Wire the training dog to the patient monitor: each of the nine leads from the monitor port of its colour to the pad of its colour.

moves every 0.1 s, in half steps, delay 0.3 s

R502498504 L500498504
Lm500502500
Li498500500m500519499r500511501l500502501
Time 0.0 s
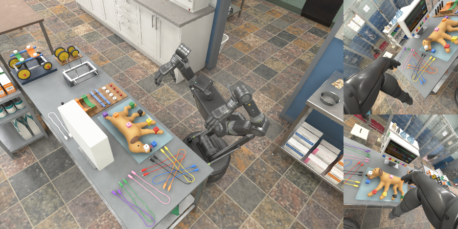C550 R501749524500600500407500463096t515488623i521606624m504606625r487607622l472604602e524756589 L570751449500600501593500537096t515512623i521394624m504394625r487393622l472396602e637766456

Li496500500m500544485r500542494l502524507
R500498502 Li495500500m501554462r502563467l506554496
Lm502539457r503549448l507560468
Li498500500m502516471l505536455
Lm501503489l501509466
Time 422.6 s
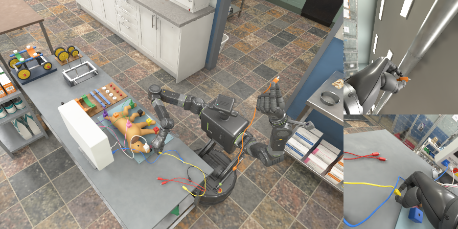C550 R493852460505599491433497426002t515533624i516557625m507545563r490543556l478542550e481807559 L589630393480415549570523567001t514465624i517444626m507455563r490457556l478459551e633752400

R510522493523502521500
R508520493519502519500
R506516496515500515500 L504498504
R504508500509500509500
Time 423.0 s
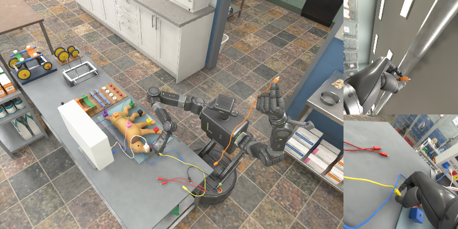C550 R494856460495600502433498426002t515533624i516557625m507545563r490543556l478542550e479806551 L589630393480415549570523567001t514465624i517444626m507455563r490457556l478459551e633752400

R502502502504500504500
hold
hold
Rt501510497
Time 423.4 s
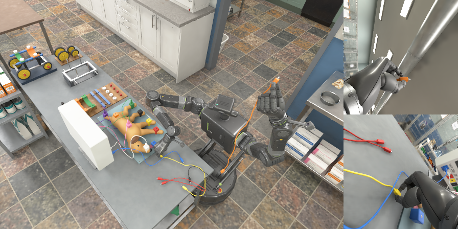C550 R494858459486598511433499426002t515533624i516557625m507545563r490543556l478542550e478804541 L589630393480415549570523567001t514465624i517444626m507455563r490457556l478459551e633752400

Rt501512496i502489496
Rt501514496i502487495
Rt502516495i503485494
Rt502518494i503483493
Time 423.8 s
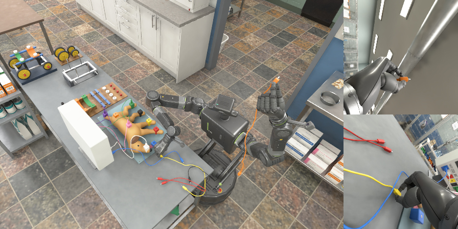C550 R494859459486598512433499426002t515534624i516557625m507545563r490543556l478542550e478804541 L589630393480415549570523567001t514465624i517444626m507455563r490457556l478459551e633752400

Rt502520493i503482492
hold
Rt502516495i503485494 L498500506
Rt501506498i501494498 L467514516496500494500
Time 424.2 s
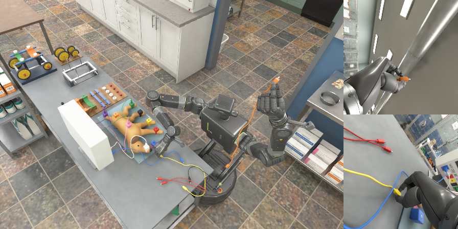C550 R494859459486598512433499426002t515534624i516556625m507545563r490543556l478542550e478804541 L589630393480415549570523567001t514465624i517444626m507455563r490457556l478459551e633752400

Rt500499500i500501500 L432530526491500489500
Rt500499500i499501500 L406540534489500485500e483512489
R500494502t500499500i500502500 L402542536489498483500
R500458502496502498500t500498500i500502500 L404542538489498483500
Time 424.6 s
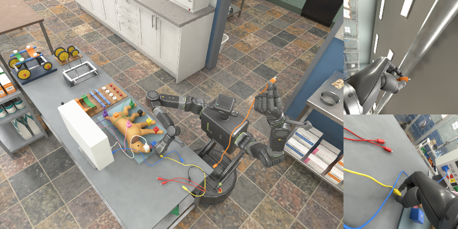C550 R494859459486598512433499426003t515533624i516557625m507545563r490543556l478542550e478804541 L585632394478416551571522567001t514465624i517444626m507455563r490457556l478459551e633752399

R500416504490504495500t500495500i499506500m500500501r500500501l500500501 L406542538489498483500
R498394504481510487500t500494500i499507500m500499505r500498504l501497503 L404542536491498483500
R498396504475514482500t500496500i499506500m500499504r500499504l500499504 L406542536491498483500
R496396506471516478500m500499507r500498506l501498504 L404542536489498483500
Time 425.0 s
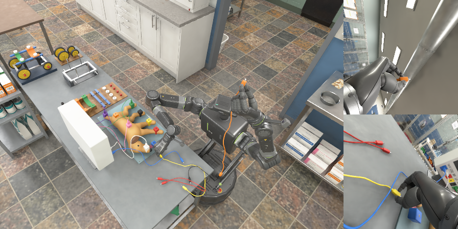C550 R494854459487599510432499426006t515531624i516560625m507545563r490543556l478542550e478804542 L565641401469423556572519566001t514465624i517444626m507455563r490457556l478459551e630754397

R495398508471516478500l500499505e513480547 L402544536489498483500
R491398511471516478500m499500505r500500504e513482547 L404542534489498483500
R485400515469516478500r500500502l500501503e513492549 L404542534491498483500
R473406522469516478500m500500502r500500502l501500502 L408540534491498483500
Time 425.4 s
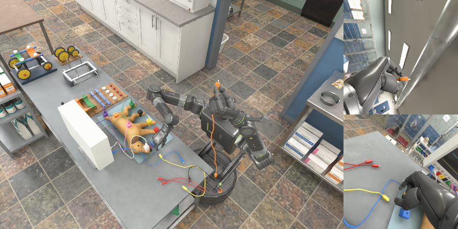C550 R494833459500600493425496434014t515526624i515567625m507543570r490540562l479539555e480799550 L545651408459432561574515566001t514465624i517444626m507455563r490457556l478459551e622755398

R460414531471516478500r500500502 L406542534491498483500
R446428540471516478500m500501501 L406542534489498483500
R437440544471516480500 L406542534489498483500
R429456551471518480500 L406542534489498485500
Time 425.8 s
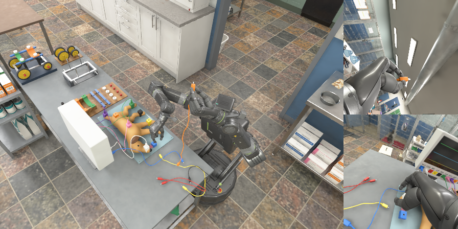C550 R490814462513595472418495443014t515526624i515567625m506543573r490540565l479539559e483797560 L524660415451442564574510566001t514465624i517444626m507455563r490457556l478459551e613755401

R425466553471518480500 L408542534491498485500
R435480548475514482500 L410548530491498483500
R448488537479510485500 L416552530491498483500
R469492524487506491500 L419562525491496483500e451508549
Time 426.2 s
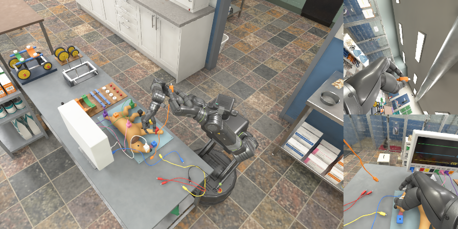C550 R477803471522584451411497454015t515526624i515567625m506544574r490540566l479539560e487801573 L504669422444453568575507566001t514465624i517444626m507455563r490457556l478459551e600755407

R483494513492504497500e509504515 L423568523491496485500e461510541
R494496504 L433576520493498488500e475512514
R500494502498502500500 L441582518495500492500e483522489
L455580511
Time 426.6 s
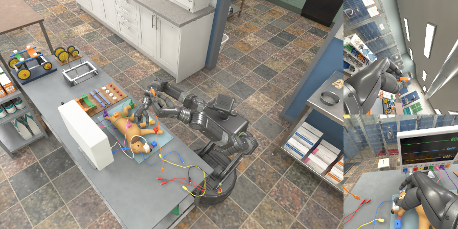C550 R467800477526575439408500460015t515526624i515567625m506544574r490540566l479539560e492806582 L485682428437465570574502567001t514465624i517444626m507455563r490457556l478459551e588757417

L468566506
L484540503
L498514502
hold
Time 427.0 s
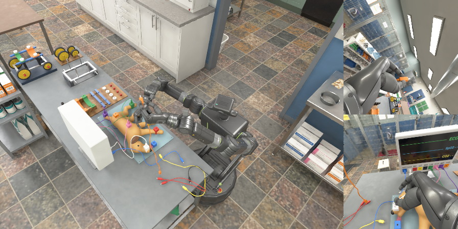C550 R466800477526574438408500461015t515526624i515567625m506544574r490540566l479539560e493806583 L473698431436470570574500567001t514465624i517444626m507455563r490457556l478459551e585761416

hold
hold
L504498500
hold
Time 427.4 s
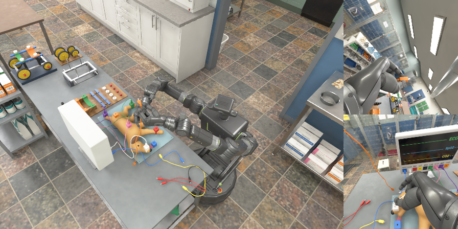C550 R466800477526574438408500461015t515526624i515567625m506544574r490540566l479539560e493806583 L472701431436470570574500568001t514465624i517444626m507455563r490457556l478459551e585763413

L504498498
hold
L506498498
hold
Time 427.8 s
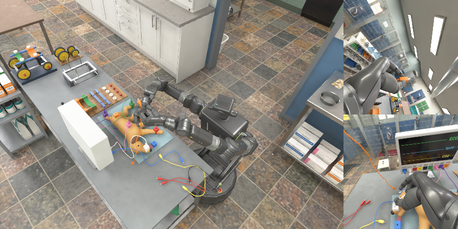C550 R466800477526574438408500461015t515526624i515567625m506544574r490540566l479539560e493806583 L472702431436470570574500568001t514465624i517444626m507455563r490457556l478459551e585763413

hold
hold
hold
hold
